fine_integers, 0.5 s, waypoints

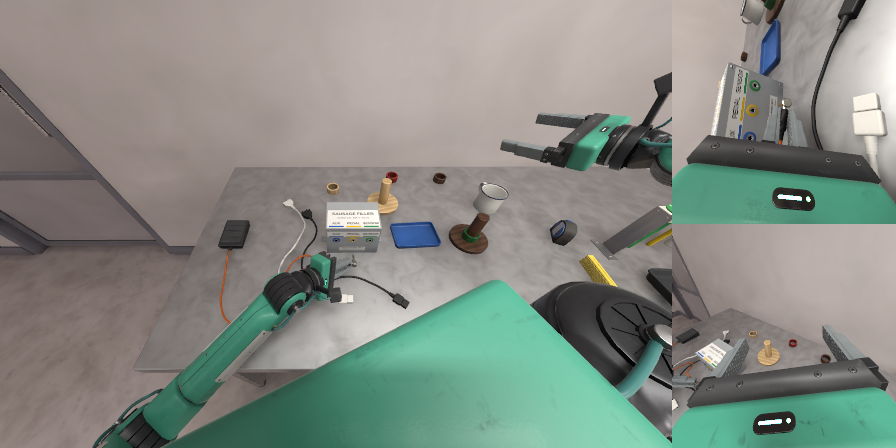R 373 -571 385, 96 15 -22, 19 -96 19, 110. L 419 -197 50, 28 -86 -42, -41 29 -87, 11. Camera 124 -34 604, 61 -27 -75, -40 -91 0
37258,-57106,38516,23920,4255,19442,11000,41900,-19655,4959,-7979,25201,-16867,1106

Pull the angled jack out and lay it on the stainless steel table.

37258,-57112,38510,23904,4266,19446,11000,41509,-19627,2895,-9439,26634,-14726,0
